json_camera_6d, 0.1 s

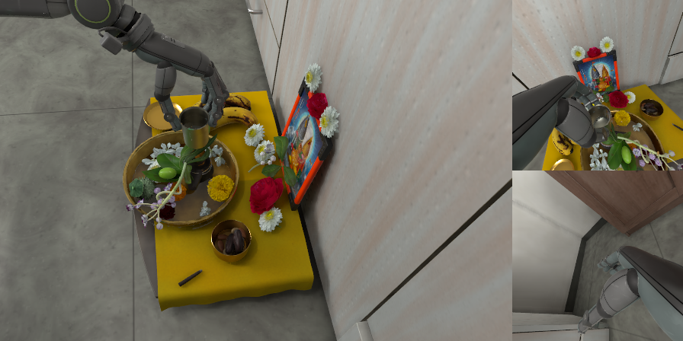R -11 670 101, 93 -13 34, 21 95 -23, 114, tips 18 -13 147, 25 124 148, 5 125 149, -15 125 145, -33 123 122. L -112 -92 751, 5 82 57, -97 18 -17, 44, tips 18 -25 148, 25 -87 149, 4 -86 149, -15 -82 145, -32 -84 130. Camera 803, 9 -57 -81
{"right": {"position": [-0.011, 0.670, 0.101], "rotation": [0.292, -0.290, -0.912, 0.214, 0.949, -0.233], "gripper": 0.114, "thumb": [0.018, -0.013, 0.147], "index": [0.025, 0.124, 0.148], "middle": [0.005, 0.125, 0.149], "ring": [-0.015, 0.125, 0.145], "little": [-0.033, 0.123, 0.122]}, "left": {"position": [-0.112, -0.092, 0.751], "rotation": [0.245, 0.543, -0.803, -0.968, 0.181, -0.173], "gripper": 0.044, "thumb": [0.018, -0.025, 0.148], "index": [0.025, -0.087, 0.149], "middle": [0.004, -0.086, 0.149], "ring": [-0.015, -0.082, 0.145], "little": [-0.032, -0.084, 0.130]}}

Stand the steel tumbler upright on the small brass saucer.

{"right": {"position": [-0.011, 0.671, 0.101], "rotation": [0.291, -0.289, -0.912, 0.214, 0.949, -0.232], "gripper": 0.114, "thumb": [0.018, -0.013, 0.147], "index": [0.025, 0.124, 0.148], "middle": [0.005, 0.125, 0.149], "ring": [-0.015, 0.125, 0.145], "little": [-0.033, 0.123, 0.122]}, "left": {"position": [-0.133, -0.119, 0.770], "rotation": [0.432, 0.456, -0.778, -0.895, 0.325, -0.307], "gripper": 0.029, "thumb": [0.019, -0.043, 0.145], "index": [0.024, -0.075, 0.147], "middle": [0.005, -0.080, 0.148], "ring": [-0.015, -0.081, 0.145], "little": [-0.032, -0.085, 0.130]}}
